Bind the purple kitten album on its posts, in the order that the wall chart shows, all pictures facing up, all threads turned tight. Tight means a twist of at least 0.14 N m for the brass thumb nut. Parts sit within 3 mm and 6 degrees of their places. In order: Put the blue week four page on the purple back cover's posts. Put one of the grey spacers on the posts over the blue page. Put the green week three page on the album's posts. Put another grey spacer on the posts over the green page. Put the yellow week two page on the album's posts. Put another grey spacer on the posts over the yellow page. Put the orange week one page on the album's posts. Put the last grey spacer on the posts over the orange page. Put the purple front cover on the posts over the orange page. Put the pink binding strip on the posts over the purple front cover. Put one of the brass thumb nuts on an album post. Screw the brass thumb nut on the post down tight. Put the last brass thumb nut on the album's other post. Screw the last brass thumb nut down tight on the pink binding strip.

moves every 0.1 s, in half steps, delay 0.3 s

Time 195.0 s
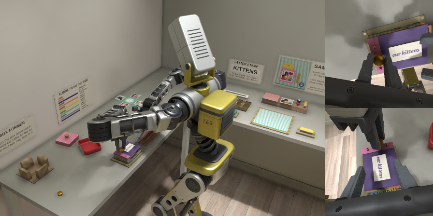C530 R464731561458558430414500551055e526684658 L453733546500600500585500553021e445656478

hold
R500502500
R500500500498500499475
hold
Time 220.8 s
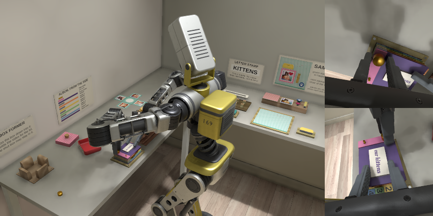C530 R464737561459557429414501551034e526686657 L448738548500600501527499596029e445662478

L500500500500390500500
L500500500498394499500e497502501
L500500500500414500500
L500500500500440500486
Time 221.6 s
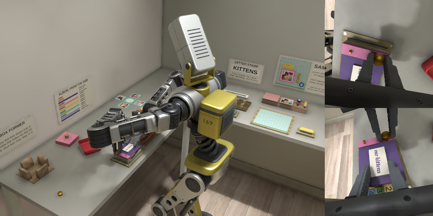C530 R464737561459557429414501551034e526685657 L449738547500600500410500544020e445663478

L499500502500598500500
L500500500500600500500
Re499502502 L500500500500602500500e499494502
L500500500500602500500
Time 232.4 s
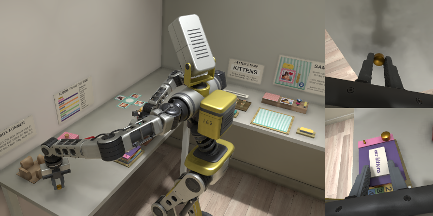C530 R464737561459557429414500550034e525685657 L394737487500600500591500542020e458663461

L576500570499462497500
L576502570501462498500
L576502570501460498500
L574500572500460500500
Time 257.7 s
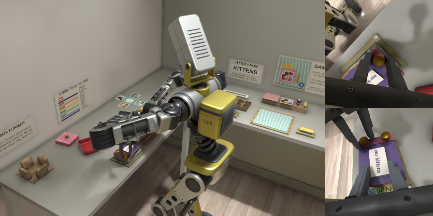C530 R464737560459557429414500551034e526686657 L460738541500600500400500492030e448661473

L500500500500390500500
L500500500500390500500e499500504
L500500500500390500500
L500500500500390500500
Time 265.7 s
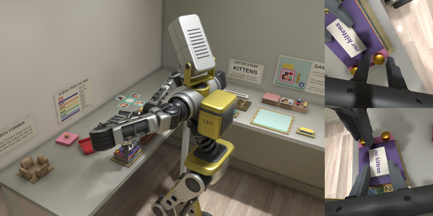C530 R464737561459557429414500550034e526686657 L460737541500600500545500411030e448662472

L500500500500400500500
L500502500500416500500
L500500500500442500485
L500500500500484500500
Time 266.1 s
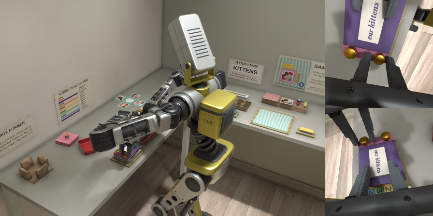C530 R464737561459557429414500550034e526685657 L460737541500600500591500459030e448663472

L500500500500526500500
L500500500500564500500e495494504
L500500500500590500500
L500500500500600500500
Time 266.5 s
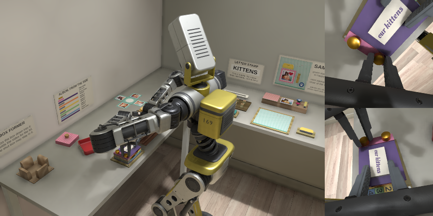C530 R464737560459557429414500550034e526685657 L460737541501600500599499487020e449664472

L500500500500602500500
Re499500502 L500500500500602500500e498492503
L500500500500600500500
L500500500500582500500
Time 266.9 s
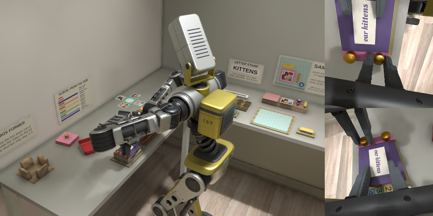C530 R464737560459557429414500550034e526686657 L460737541500600499570499429020e448663472

L500500500500560500500
L500500500500534500500
hold
hold
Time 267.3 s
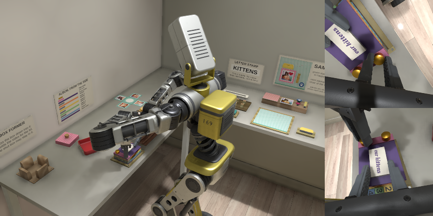C530 R464737560459557429414500550034e526686657 L460737541500600499512499401020e448662473

L500504500500518500500
L500506500500538500500
L500506500500568500500
L500506500500596500500e499494502
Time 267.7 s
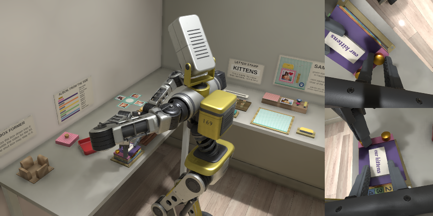C530 R464737560459557429414500550034e526686657 L460737541500600499501499400020e448662473

L500506500500610500500
L500506500500612500500
L500506500500612500500
L500506500500608500500e499492502
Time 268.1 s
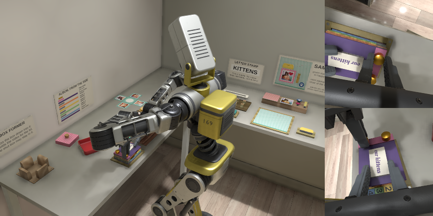C530 R464737560458557430414499550034e526686657 L460737541499600500438500422020e448661473

L500504500500588500500
L500504500498564499500
L501504498498536499500
L500504500500514500500
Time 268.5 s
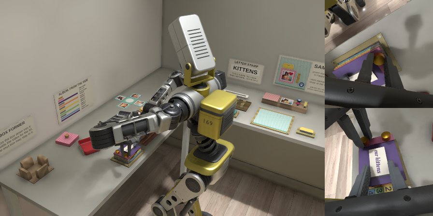C530 R464737560458558430414499550034e526686657 L460738541499600501402500478021e448661473

hold
hold
R500500500498500499510 L500504500500502500510
R500500500498500499507
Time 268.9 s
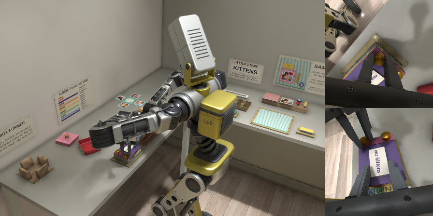C530 R464737560458558430414499550034e526686657 L460738541500600500400500500020e448660473

R500500500 L500502500500500500500
hold
hold
hold
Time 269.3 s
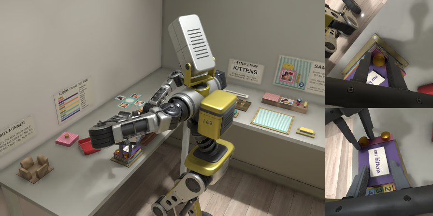C530 R464737561459557429414500550041e526686657 L460738541500600500400500501030e448660473

hold
hold
R501500498
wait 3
R500490500 L500488500
R500476500 L498470499
R502446501 L499438497
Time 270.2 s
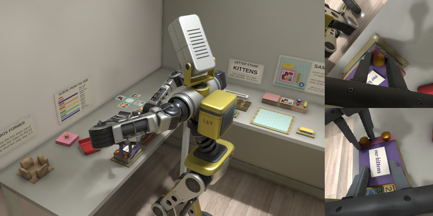C530 R464737560459557429414500550041e526686657 L460738541500600500400500501030e448660473

R505422503 L499412494500498500500
R523412513 L491414484500488500500
R545420523e530450537 L482434469498478499540
R564448534e549464545 L474462456498468499540
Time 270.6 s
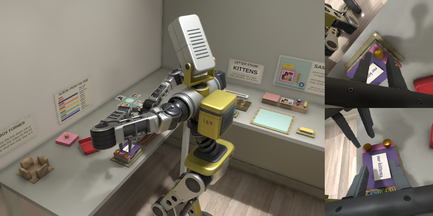C530 R465726561459557429414500550041e526680659 L460725540499600501400499500030e451658469

R571476538500500500540e560484543 L472486449500462500540
R555494530500500500540 L470498448500462500540
R532500517500500500540 L470500451499464502537
R513504506498500499529 L479502464497474501500
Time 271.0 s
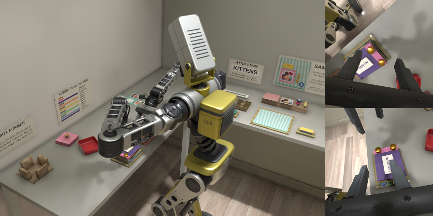C530 R475714566458557429414500551042e532673666 L455716533500600500402500482073e457660462

L487502479498486499500
L494500491500494500500
hold
hold
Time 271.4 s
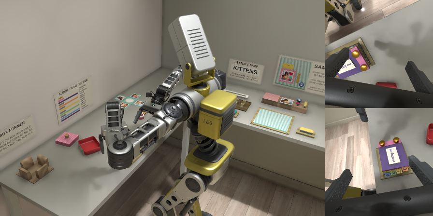C530 R481714570458557429414500551110e540673671 L450716524500600500408500460109e466665454

hold
hold
hold
hold
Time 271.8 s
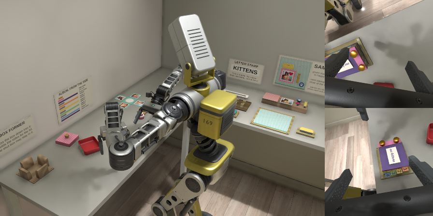C530 R481714570458557429414500551110e540673670 L450716523500600500409500458109e468666453

hold
hold
hold
hold
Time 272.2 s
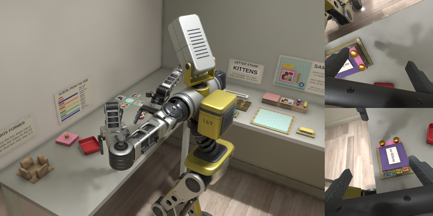C530 R481714570458557429414500551110e540673670 L450716523500600500409500459109e467666453

hold
hold
hold
hold
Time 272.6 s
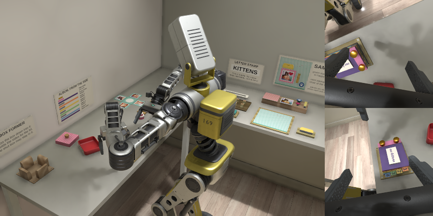C530 R481714570458557429414500551110e540673670 L450716523500600500409500459109e467666453

done
